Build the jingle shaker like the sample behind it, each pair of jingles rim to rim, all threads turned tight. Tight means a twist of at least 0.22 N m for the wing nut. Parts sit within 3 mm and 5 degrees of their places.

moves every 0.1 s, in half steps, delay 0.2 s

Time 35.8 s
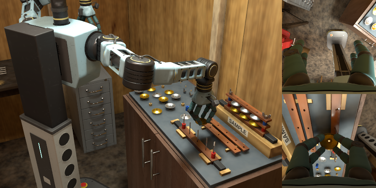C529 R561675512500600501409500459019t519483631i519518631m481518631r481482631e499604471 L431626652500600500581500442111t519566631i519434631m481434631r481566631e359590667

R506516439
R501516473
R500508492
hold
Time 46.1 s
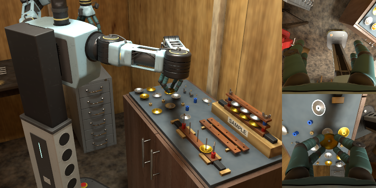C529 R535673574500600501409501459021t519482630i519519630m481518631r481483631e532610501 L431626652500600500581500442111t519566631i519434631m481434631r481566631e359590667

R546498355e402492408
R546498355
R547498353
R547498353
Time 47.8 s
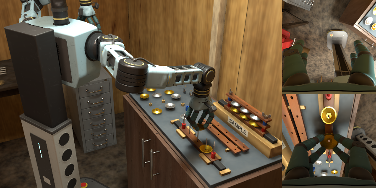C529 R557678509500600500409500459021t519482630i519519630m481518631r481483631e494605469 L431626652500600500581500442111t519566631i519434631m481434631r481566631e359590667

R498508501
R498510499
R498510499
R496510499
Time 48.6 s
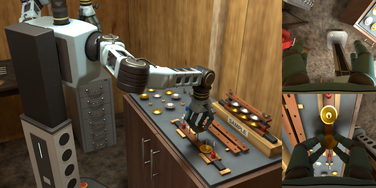C529 R557681509500600500409500459021t519482630i519519630m481518631r481483631e495605469 L431626652500600500581500442111t519566631i519434631m481434631r481566631e359590667

R498534499e508510502
R499552498
R498560499
R498552499
R496538499
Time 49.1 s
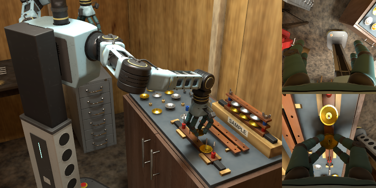C529 R557688509500600500409500459021t519482630i519519630m481518631r481483631e497606470 L431626652500600500581500442111t519566631i519434631m481434631r481566631e359590667

R496520499
hold
hold
hold
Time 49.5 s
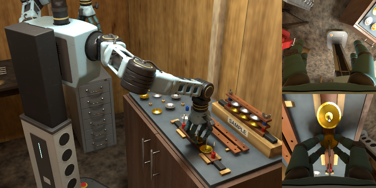C529 R557694509500600500409500459020t519482630i519519630m481518631r481483631e499607470 L432626652500600500581500442111t519566631i519434631m481434631r481566631e359590667

Ri500489496r500513495
Rt500502499i500494498m500492497r500508497
Rt500495500i500502500m500502499r500497499
Rt500490501i500509501m500509500r500490500
Rt500490501i500510501m500511500r500489500
hold
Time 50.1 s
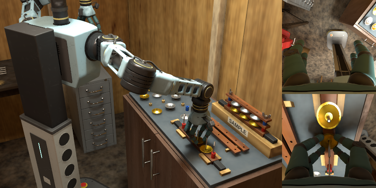C529 R557694509500600500409500459026t519478630i519521630m481520630r481480631e499607470 L431626652500600500581500442111t519566631i519434631m481434631r481566631e359590667

R498498499t500498500i500504500m500504500
Rr500499500
R498494499
R498480499
R498458501e485496494
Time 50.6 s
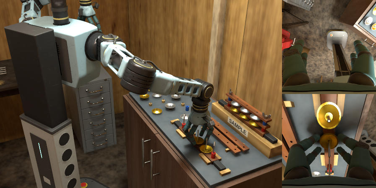C529 R557694509500600500409500459040t519472631i519528631m481528631r481472631e499607470 L431626652500600500581500442111t519566631i519434631m481434631r481566631e359590667

R495420505e472492489
R487394517e473494491
R467406553
R445442593
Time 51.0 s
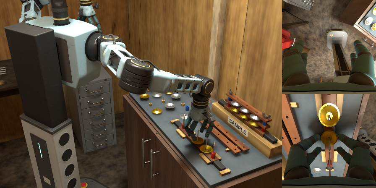C529 R557688509500600500409500459040t519472631i519528631m481528631r481472631e496606470 L432626652500600500581500442111t519566631i519434631m481434631r481566631e359590667

R431476620e529498510
R424496631e550506521
R423504635e567510530
R421508634e582512542
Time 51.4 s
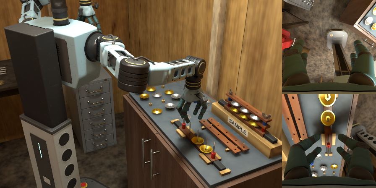C529 R548675526501600499409500459040t519472631i519528631m481528631r481472631e499605470 L431626652500600500581500442111t519566631i519434631m481434631r481566631e359590667

R419508636e594516558
R421508636
R421508636
R421508636
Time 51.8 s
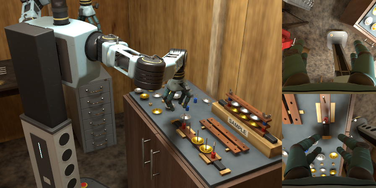C529 R534677550500600499409500459040t519472631i519528631m481528631r481472631e515607480 L431626652500600500581500442111t519566631i519434631m481434631r481566631e359590667

R419508636
R419506636
R419506636
R419510634
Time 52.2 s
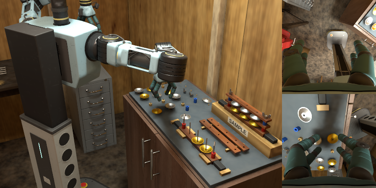C529 R523678571500600499409500459040t519472631i519528631m481528631r481472631e529610496 L431626652500600500581500442111t519566631i519434631m481434631r481566631e359590667

R423520629e528522669
R430530618e509522653
R449540584e498522611
R467542547e496518561
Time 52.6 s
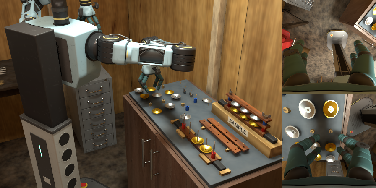C529 R510680595500600499409500459040t519472631i519528631m481528631r481472631e540614526 L431626653500600500581500442111t519566631i519434631m481434631r481566631e359590667

R485532519
hold
hold
hold
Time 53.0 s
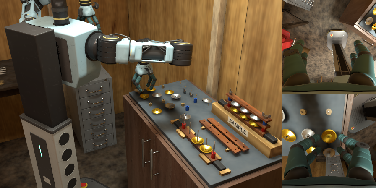C529 R503687606500600499409500459040t519472631i519528631m481528631r481472631e539617541 L431626653500600500581500442111t519566631i519434631m481434631r481566631e359590667

hold
R499518498
R499536498
R501546498
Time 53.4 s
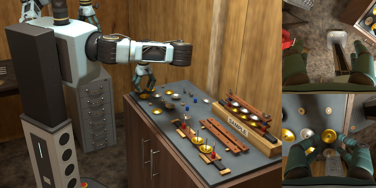C529 R503688606500600500409500459040t519472631i519528631m481528631r481472631e539617541 L431626653500600500581500442111t519566631i519434631m481434631r481566631e359590667

R501544498
R499528498
R499514498
hold
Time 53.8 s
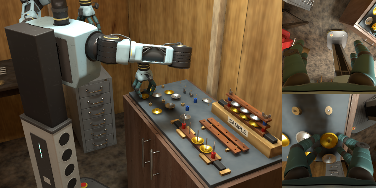C529 R503696606500600499409500459040t519472631i519528631m481528631r481472631e539621542 L431626653500600500581500442111t519566631i519434631m481434631r481566631e359590667

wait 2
Rt500505500i500495500m500496500r500505500
hold
Rt500505500i500495500m500496500r500505500
Rt500505500i500495500m500496500r500505500
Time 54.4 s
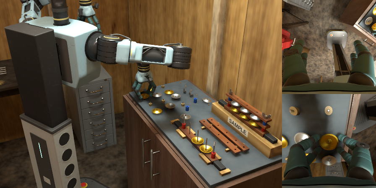C529 R503696606500600500409500459036t519474631i519527631m481527631r481474631e539621542 L431626653500600500581500442111t519566631i519434631m481434631r481566631e359590667

Rt500505500i500495500m500496500r500505500
Rt500505500i500495500m500496500r500505500
Rt500501500i500498500m500499500r500502500
Rt500505499i500492498m500493499r500507498
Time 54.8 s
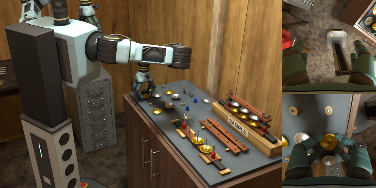C529 R503696606500600500409500459026t519480631i519522631m481522631r481479631e539621542 L431626653500600500581500442111t519566631i519434631m481434631r481566631e359590667

Rt500508497i500488496m500488497r500512496
Rt500509497i500487496m500488496r500513496
R498490499t500508497i500487496m500488496r500513496
R498472499r500512496
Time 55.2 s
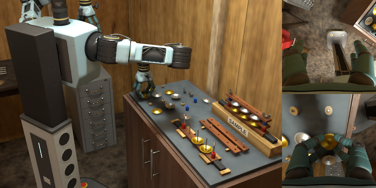C529 R503696606500600500409500459019t519483631i519519631m481519631r481482630e539621542 L431626653500600500581500442111t519566631i519434631m481434631r481566631e359590667

R502440494
R506404485
R520392462
R540404428
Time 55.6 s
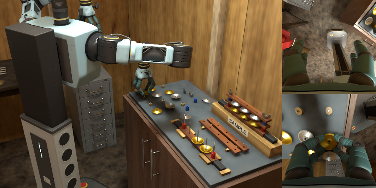C529 R503690606500600500409500459019t519483630i519518631m481519630r481482631e539619541 L431626653500600500581500442111t519566631i519434631m481434631r481566631e359590667

R558434395
R568466373
R572486366
R573496362
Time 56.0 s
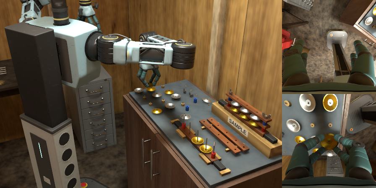C529 R513674590500600501409500459019t519483630i519518631m481519630r481482631e538611518 L431626653500600500581500442111t519566631i519434631m481434631r481566631e359590667

R575498363
R575498363e405486359
R575498363e396490378
R575498363e393492402
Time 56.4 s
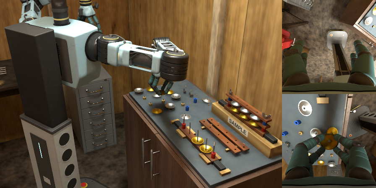C529 R524673569500600501409500459019t519483630i519518631m481519630r481482631e529609496 L431626652500600500581500442111t519566631i519434631m481434631r481566631e359590667

R575496363e397492419
R573498362e405492438
R572500366e419492454
R568504373e434494466
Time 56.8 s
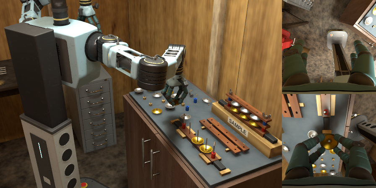C529 R538673545499600501409500459019t519483630i519518631m481519630r481482631e510607477 L431626652500600500581500442111t519566631i519434631m481434631r481566631e359590667

R554514398
R534530434
R515532467
R505520487
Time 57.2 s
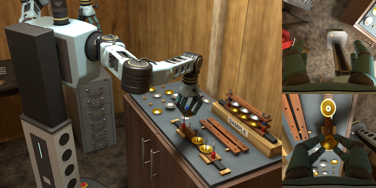C529 R549675524499600501409500459019t519483630i519518631m481519630r481482631e497606470 L431626652500600500581500442111t519566631i519434631m481434631r481566631e359590667

hold
hold
hold
hold
R498502499
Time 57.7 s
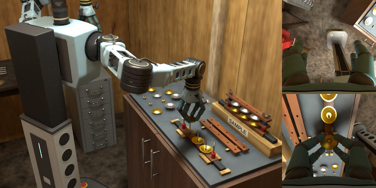C529 R550678522500600500409500459019t519483630i519518631m481519630r481482631e497606470 L431626652500600500581500442111t519566631i519434631m481434631r481566631e359590667

R498506499
R498510499
R498510499
R496510499
R496508499
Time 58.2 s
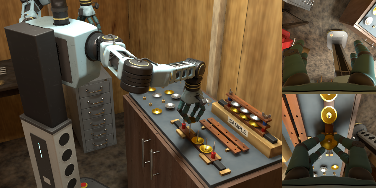C529 R551679522500600500409500459019t519483630i519518631m481519630r481482631e498606470 L431626652500600500581500442111t519566631i519434631m481434631r481566631e359590667

R498506499
hold
hold
hold
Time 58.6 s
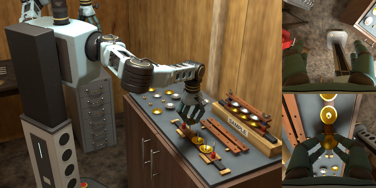C529 R550681522500600500409500459019t519483630i519518631m481519630r481482631e498606470 L431626652500600500581500442111t519566631i519434631m481434631r481566631e359590667

R496514499
R496532499
R498552499e515510506
R498560499
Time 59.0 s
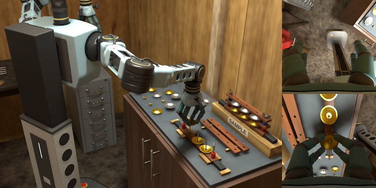C529 R550683522500600500409500459019t519483630i519518631m481519630r481482631e498606470 L431626652500600500581500442111t519566631i519434631m481434631r481566631e359590667

R498552499
R496538499
R496520499
hold
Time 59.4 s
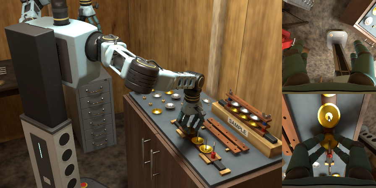C529 R551693522500600500409500459019t519483630i519518631m481519630r481482631e501607472 L432626652500600500581500442111t519566631i519434631m481434631r481566631e359590667

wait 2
R498498499
Rt499503499i500493498m500493498r500507498
Rt499495501i500502500m500502500r500497500
Rt499489500i500509500m500508500r500490500
Rt499488500i500510500m500510500r500489500
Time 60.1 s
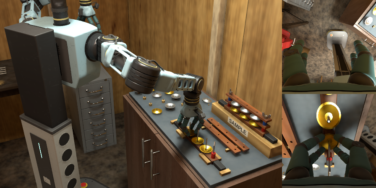C529 R550694522500600500409500459019t519483630i519518631m481519630r481482631e502607472 L431626652500600500581500442111t519566631i519434631m481434631r481566631e359590667

Rt500492500i500509500
Rt500497500i500504500r500496500
Rm500501500
R498496499
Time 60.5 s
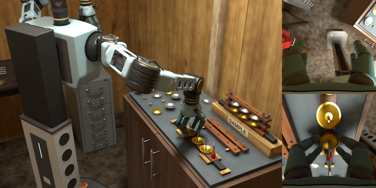C529 R550694522500600500409500459039t518472631i519527631m481527631r481473631e502607472 L431626652500600500581500442111t519566631i519434631m481434631r481566631e359590667

R498482499
R498462499
R496430501e476498490
R491406510e476496490
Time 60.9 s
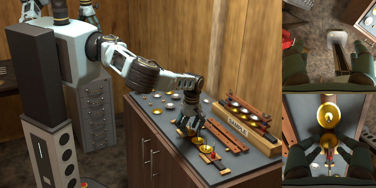C529 R551692522500600500409500459040t518471631i519528631m481528631r481472631e501607472 L432626652500600500581500442111t519566631i519434631m481434631r481566631e359590667

R471412540e489498495
R450438574e513500505
R434476601e541504519
R427502613e562508531
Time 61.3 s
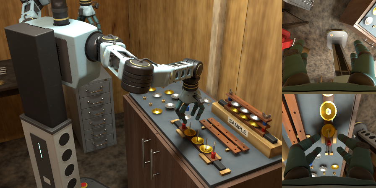C529 R548678526500600500409500459041t518471631i519528631m481528631r481472631e498606470 L431626652500600500581500442111t519566631i519434631m481434631r481566631e359590667

R422516618e576508543
R419518619e589510556
R420520617
R420522616
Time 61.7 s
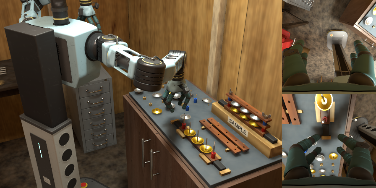C529 R536678546501600499409500459041t518471631i519528631m481528631r481472631e508607475 L431626652500600500581500442111t519566631i519434631m481434631r481566631e359590667

R424532610
R433544598
R454548566
R472544536
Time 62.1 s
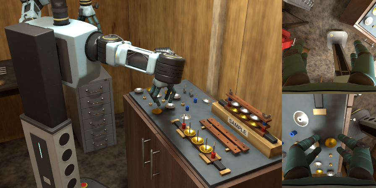C529 R522683566500600499409500459041t518471631i519528631m481528631r481472631e525609490 L431626652500600500581500442111t519566631i519434631m481434631r481566631e359590667

R486528513
hold
R498504499
hold
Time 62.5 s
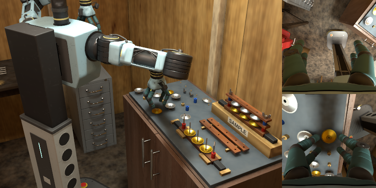C529 R518690573500600499409500459041t518471631i519528631m481528631r481472631e533612502 L431626652500600500581500442111t519566631i519434631m481434631r481566631e359590667

hold
R498518499
R498536499
R498546499
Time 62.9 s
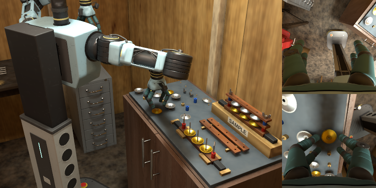C529 R518691573500600500409500459041t518471631i519528631m481528631r481472631e533612502 L431626653500600500581500442111t519566631i519434631m481434631r481566631e359590667

R498542499
R499528498
hold
hold
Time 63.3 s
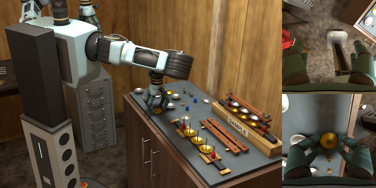C529 R518698573500600500409500459041t518471631i519528631m481528631r481472631e534614505 L431626652500600500581500442111t519566631i519434631m481434631r481566631e359590667

hold
Rt500504500i500495500m500496500r500504500
hold
Rt500504500m500496500r500504500
Rt500504500i500495500m500496500r500504500
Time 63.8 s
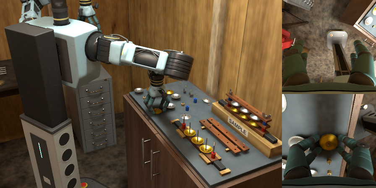C529 R518699573500600500409500459039t518472631i519527631m481528631r481472631e534614505 L431626652500600500581500442111t519566631i519434631m481434631r481566631e359590667

Rt500504500i500496500m500496500r500504500
Rt500504500i500496500r500504500
Rt500504500i500501500m500496500r500504500
Rt500501500i500497500m500498500r500502500
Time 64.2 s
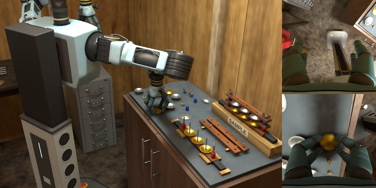C529 R518699573500600500409500459028t518477631i519522631m481523631r481477631e534614505 L431626652500600500581500442111t519566631i519434631m481434631r481566631e359590667

Rt500504499i500492498m500493498r500507498
Rt500507498i500486496m500489497r500511497
R498498499t500508497i500487495m500488496r500512496
R498482499t500507498i500488496m500489497r500511497
R498460499
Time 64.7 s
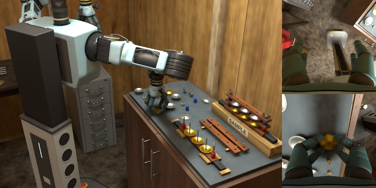C529 R518699573500600500409500459020t518481630i519518630m481518630r481481630e534614505 L431626652500600500581500442111t519566631i519434631m481434631r481566631e359590667

R501422496
R505392489r500511496
R526384465
R548400436
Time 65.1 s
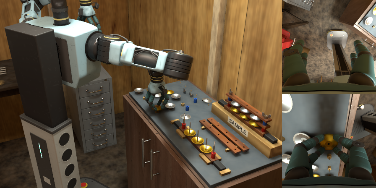C529 R518693573500600500409500459019t519482630i519517630m481517630r481481630e533613503 L431626653500600500581500442111t519566631i519434631m481434631r481566631e359590667

R562434405500500500500e416490395 Le500500500
R564468380e396498392
R564490366e385500402
R563498361e386494421
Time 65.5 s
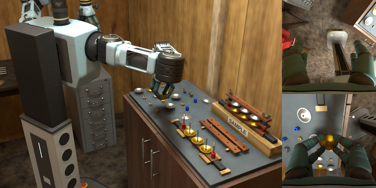C529 R525675564500600500409500459019t519482630i519517630m481517630r481482630e523609488 L431626653500600500581500442111t519566631i519434631m481434631r481566631e359590667

R567498363e398492440
R571500364e416494459
R575500365e430498469
R575500365
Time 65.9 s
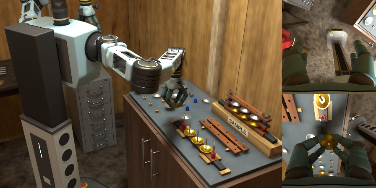C529 R538674537500600501409500459019t519482630i519517630m481517630r481482630e499608471 L431626652500600500581500442111t519566631i519434631m481434631r481566631e359590667

R575500365
R572500366e475500491
R568504373e492502498
R560510388e502506501
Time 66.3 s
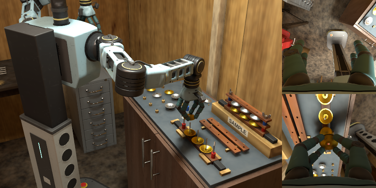C529 R550674517499600501409500459019t519482630i519517630m481517630r481482630e492607468 L431626652500600500581500442111t519566631i519434631m481434631r481566631e359590667

R542524420
R522532454
R507526481
hold
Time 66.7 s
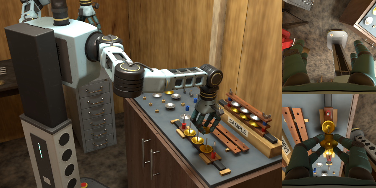C529 R561676497499600501409500459019t519482630i519517630m481517630r481482630e492608468 L431626652500600500581500442111t519566631i519434631m481434631r481566631e359590667

hold
hold
hold
hold
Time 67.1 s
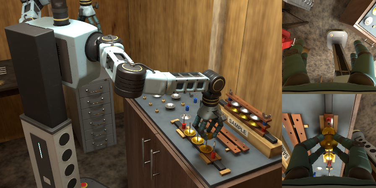C529 R562679495500600500409500459019t519482630i519517630m481517630r481482630e492608468 L431626652500600500581500442111t519566631i519434631m481434631r481566631e359590667

R498502499
R498504499
R498508499
R498510499
R498510499
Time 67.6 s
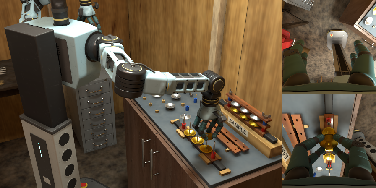C529 R563680495500600500409500459019t519482630i519517630m481517630r481482630e493609468 L431626652500600500581500442111t519566631i519434631m481434631r481566631e359590667

R496510499
R496510499
R498510499
R498510499
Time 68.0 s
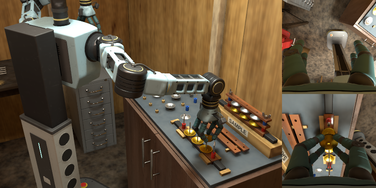C529 R562683495500600500409500459019t519482630i519517630m481517630r481482630e493609468 L432626652500600500581500442111t519566631i519434631m481434631r481566631e359590667

R498508499
R498506499
hold
R498500499
